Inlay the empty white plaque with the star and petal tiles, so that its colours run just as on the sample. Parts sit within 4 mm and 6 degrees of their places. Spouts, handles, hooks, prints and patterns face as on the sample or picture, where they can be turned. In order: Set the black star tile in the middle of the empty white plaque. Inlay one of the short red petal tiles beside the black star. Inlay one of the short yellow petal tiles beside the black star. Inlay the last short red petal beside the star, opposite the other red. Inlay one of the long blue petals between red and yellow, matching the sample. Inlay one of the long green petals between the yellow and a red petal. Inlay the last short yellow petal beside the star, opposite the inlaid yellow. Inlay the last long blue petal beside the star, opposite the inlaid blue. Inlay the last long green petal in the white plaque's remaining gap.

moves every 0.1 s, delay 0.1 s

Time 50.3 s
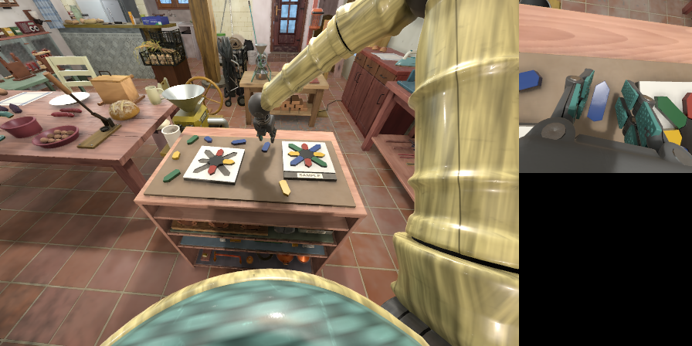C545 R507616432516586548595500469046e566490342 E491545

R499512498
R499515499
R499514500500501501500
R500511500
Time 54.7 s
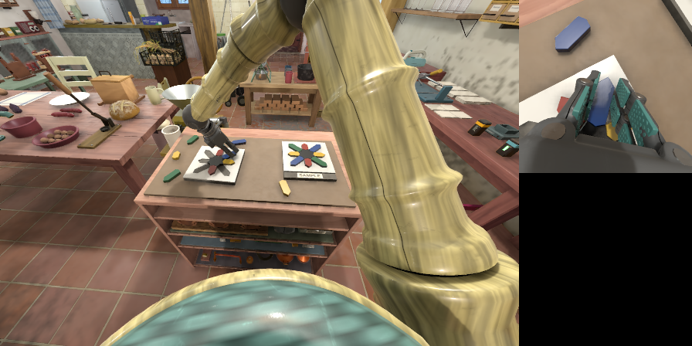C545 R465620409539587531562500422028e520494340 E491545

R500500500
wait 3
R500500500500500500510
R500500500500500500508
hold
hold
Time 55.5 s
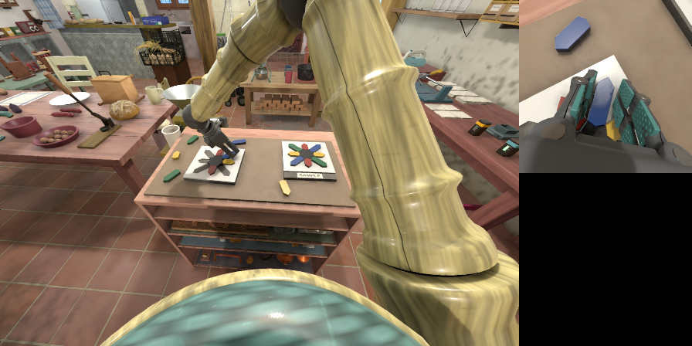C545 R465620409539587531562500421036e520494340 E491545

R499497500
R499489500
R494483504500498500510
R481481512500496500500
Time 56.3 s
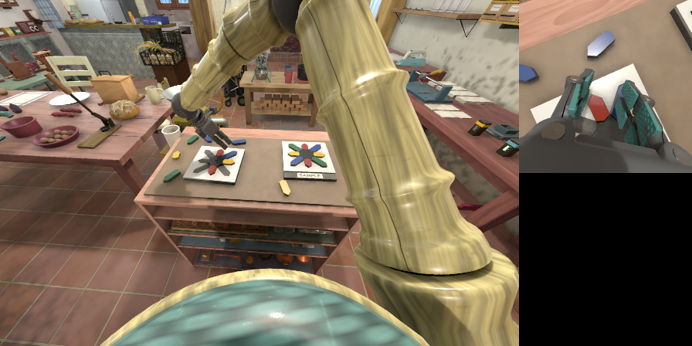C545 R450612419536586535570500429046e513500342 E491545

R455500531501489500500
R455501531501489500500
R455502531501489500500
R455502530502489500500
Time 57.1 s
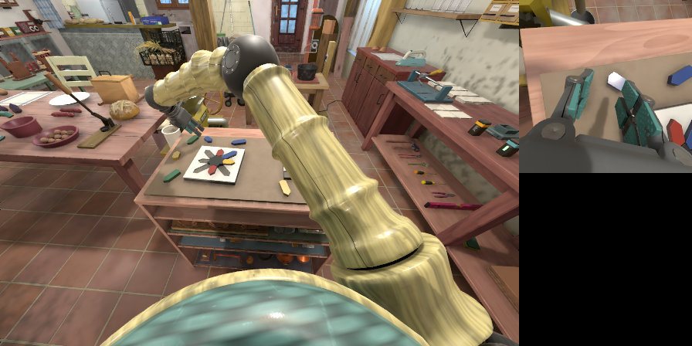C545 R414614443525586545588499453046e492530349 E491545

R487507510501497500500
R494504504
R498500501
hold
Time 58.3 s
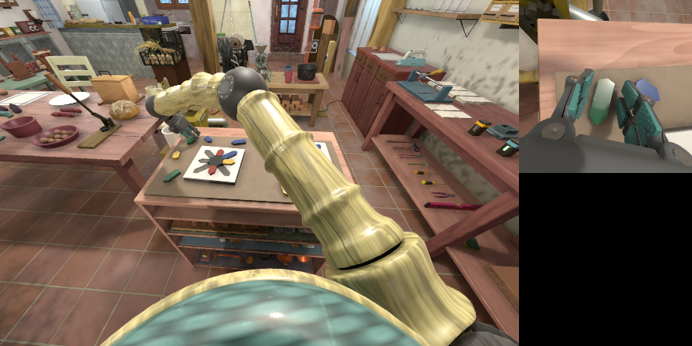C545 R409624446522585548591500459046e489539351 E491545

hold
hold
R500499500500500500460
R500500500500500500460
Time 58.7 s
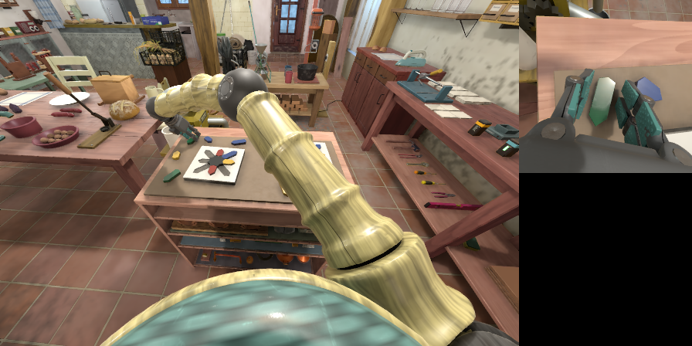C545 R409624446522585548591500459046e489538351 E491545

R500500500500500500460
R500500500500500500470
R500498500
R501491499500499500500
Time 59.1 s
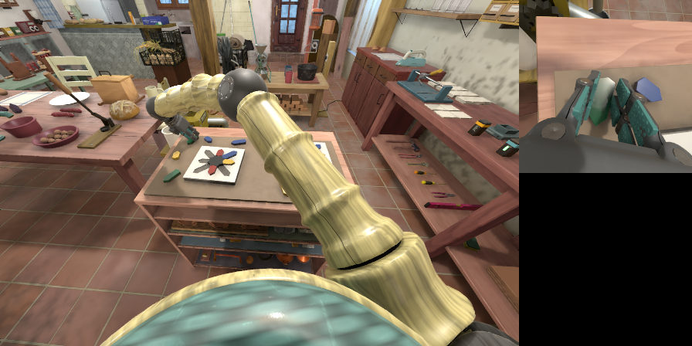C545 R409624446522585548591500459028e489539351 E491545

R503482496500498500500
R510475488500494501500
R518474479500489501500
R525479470499485500500
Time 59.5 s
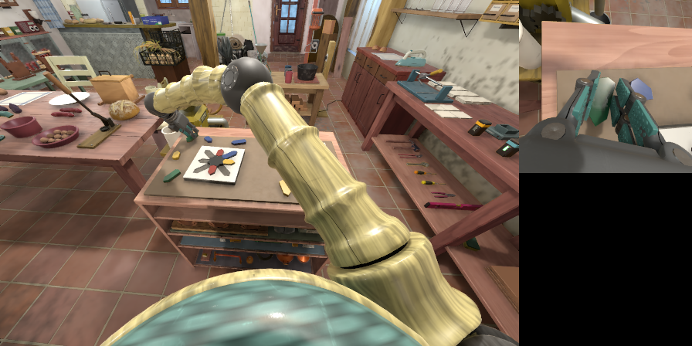C545 R412617443518585550594501465028e498525351 E491545

R528486464499483500500
R529494462499482500500
R530498462499481500500
R530500462498481500500e544467493
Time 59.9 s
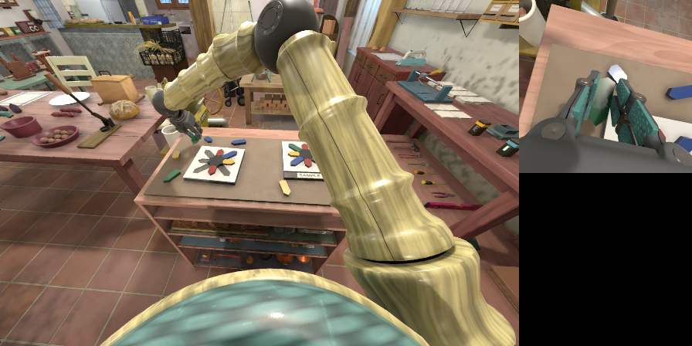C545 R423612428505584553600501490028e518506349 E491545

R530500462498481500500e544471492
R530500462499482499500e544476493
R530500462499482499500e545480493
R530500463499481500500e545482492
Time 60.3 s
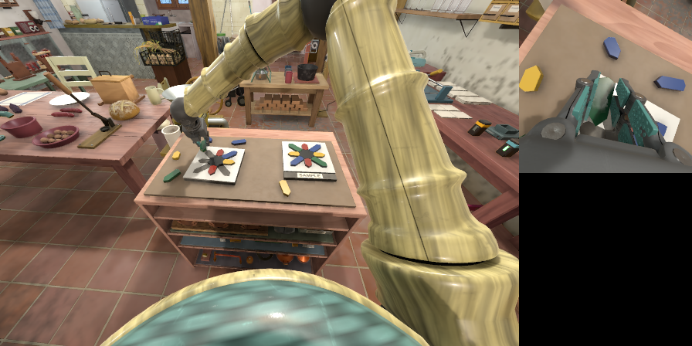C545 R438612410489585552598500521028e536494345 E491545

R530500463499481500500e546485492
R530502462499481500500
R529503463499482500500
R526506467499484500500
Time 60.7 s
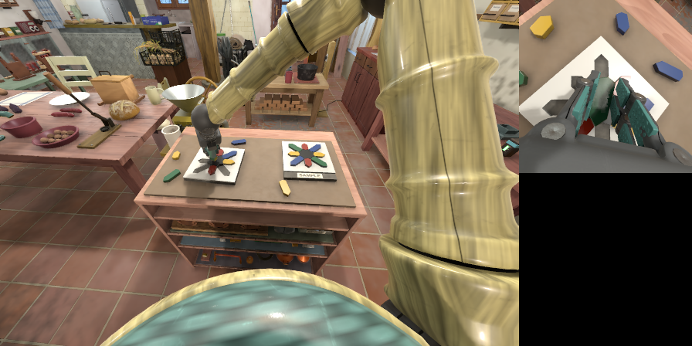C545 R449612397476585548590500544028e555488342 E491545

R522507472499486500500
R516508479499489499500
R511506486500493499500
R506504492500496500500
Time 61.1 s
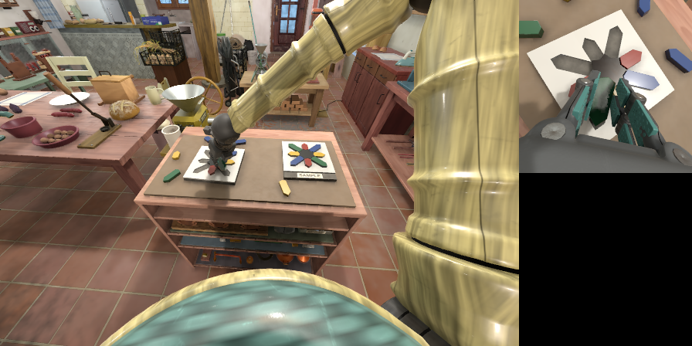C545 R457614386468585542580500560028e566488341 E491545

hold
hold
hold
hold
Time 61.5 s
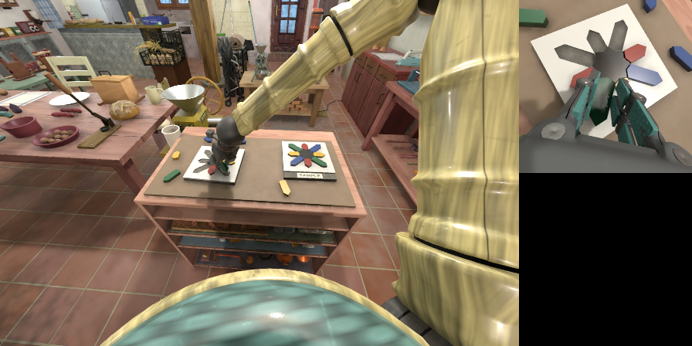C545 R458615385467585541578500562028e567488341 E491545

R501501500
R502503501500501500500
R502505501
R500505500
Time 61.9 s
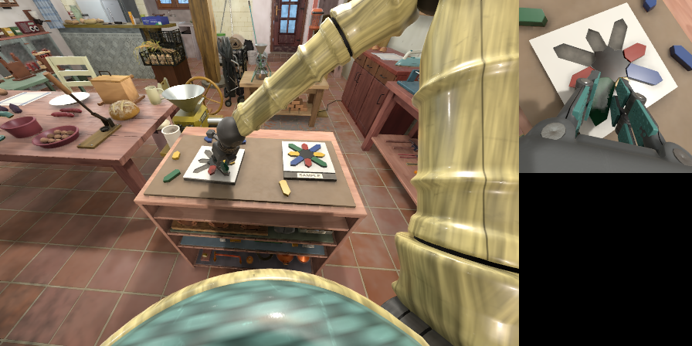C545 R459616385467585542579500561028e567489341 E491545

R500505500
R500505499
R500505500
R500505500
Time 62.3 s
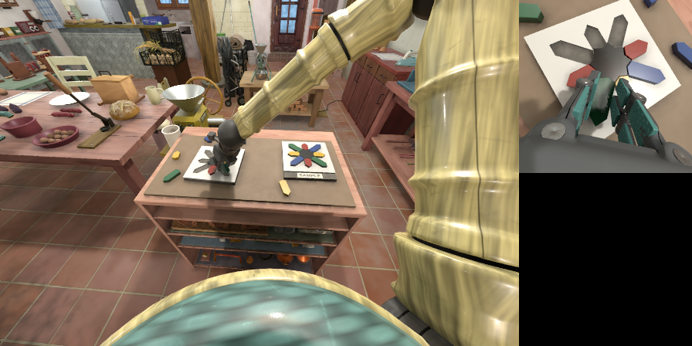C545 R459619385467585542579500561028e567491343 E491545

R499505500
R500505499
hold
hold
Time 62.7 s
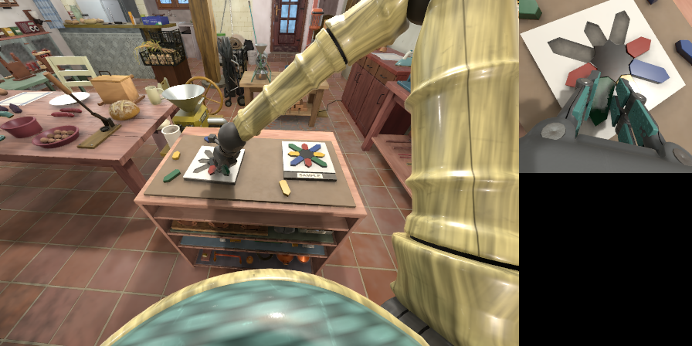C545 R459620385467585542579500561028e566492344 E491545

hold
R499501500500500500510
R499501500500500500508
hold
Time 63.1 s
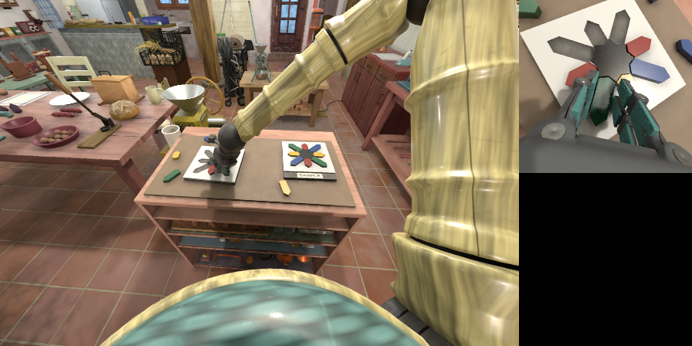C545 R459621385467585542579500561037e566492344 E491545

R500500500
R500495500
R499487501
R490481504500503500510
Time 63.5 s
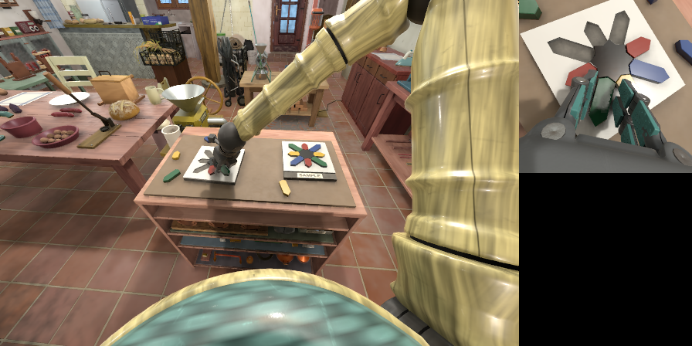C545 R459618385467585542579500561036e566490342 E491545

R476480511500507500500
R463486517500510500500
R455492521500513500500
R452497523500515500500
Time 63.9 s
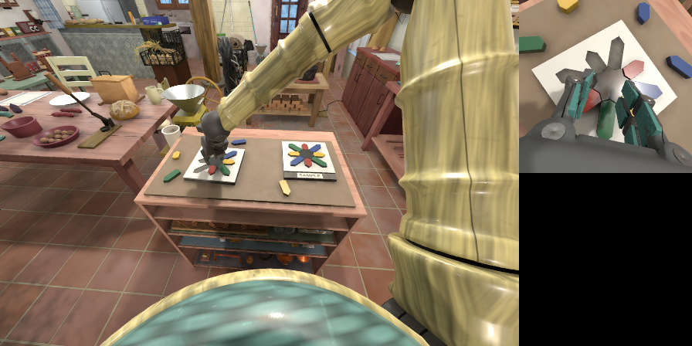C545 R445612392473585545587501550046e552489342 E491545

R450498523501515500500e441509503
R450500523501514500500e441512502
R451499523501514500500
R451500524501515500500
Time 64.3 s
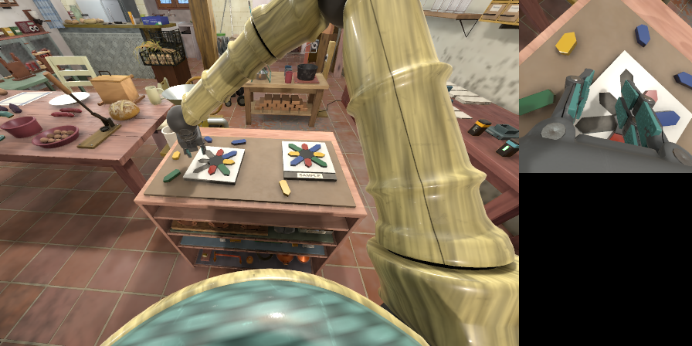C545 R424612401484585550595500530046e528495344 E491545

R451502523501515500500
R454505521501513500500
R460508519501511500500
R469509515501509500500
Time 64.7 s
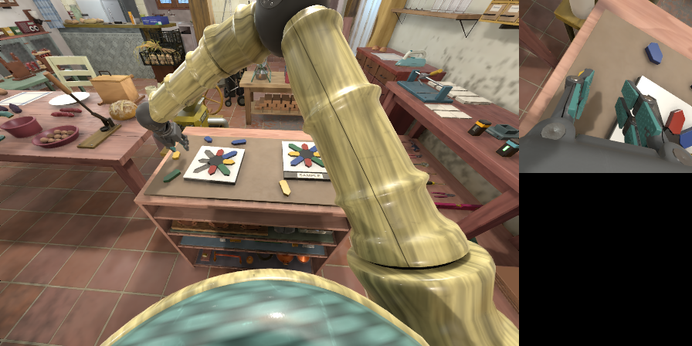C545 R405614410495585552599500510046e507506345 E491545

R479508510501507500500
R487505506
R495502503501501501500
hold
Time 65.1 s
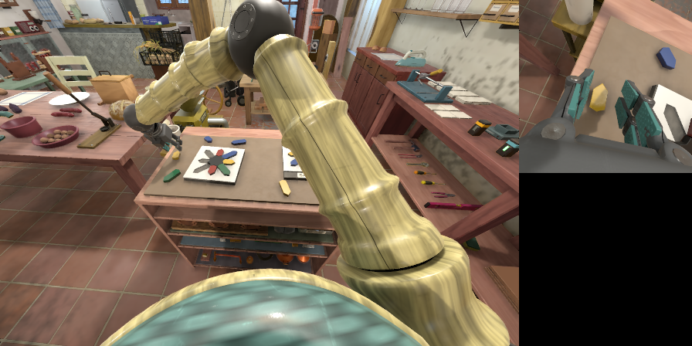C545 R398616413498585553600500504046e499512345 E491545

hold
hold
R499505500500498500500
R499511501500496500500
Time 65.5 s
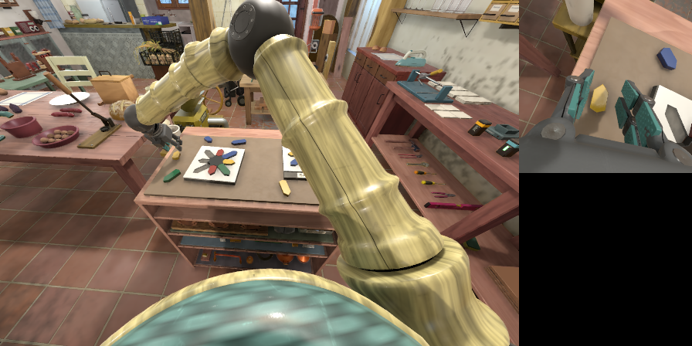C545 R398618413497585553600500506046e499512345 E491545

R499515501501496500500
R499515500
R500511499
R500507500
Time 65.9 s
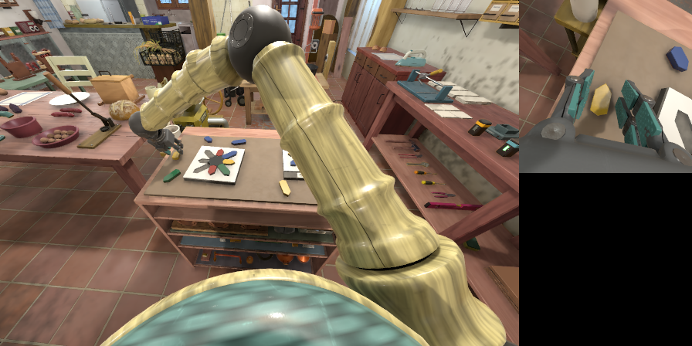C545 R398623413495584553600500508046e499515346 E491545

R500504500
hold
hold
R500499500500500500460
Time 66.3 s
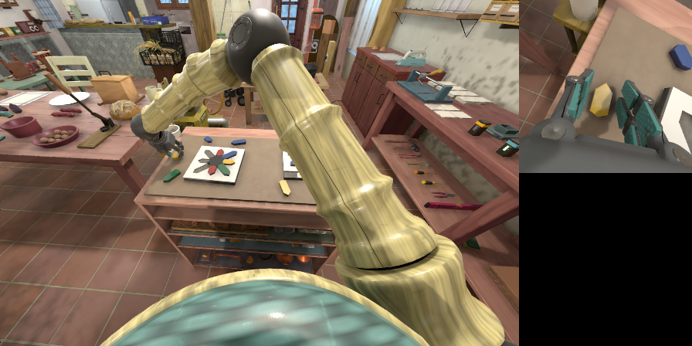C545 R398624413495584553600500508046e498516346 E491545

R500500500500500500460
R500500500500500500460
hold
R500499499
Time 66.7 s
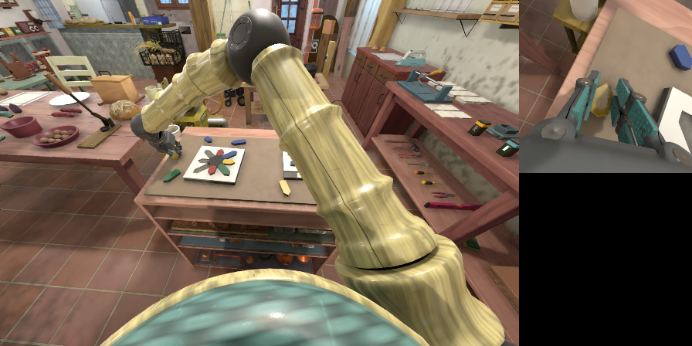C545 R398624414495584553600500508028e498516346 E491545

R501492499500499500500
R503483499500497500500
R507480497499492500500
R512481496499487500500
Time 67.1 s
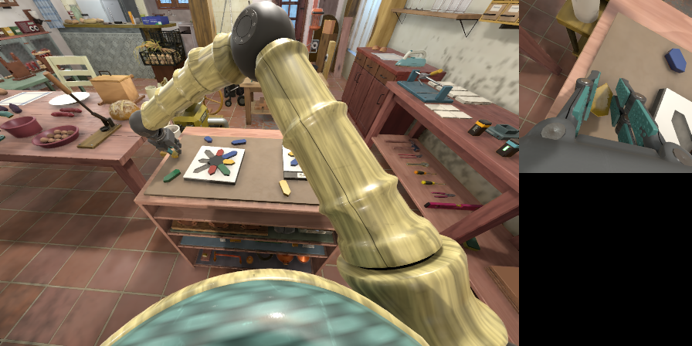C545 R399618413492585553599500514028e503512346 E491545

R515486495500484500500e531483503
R516488494500483500500
R516490493500482500500
R517493493499482500500
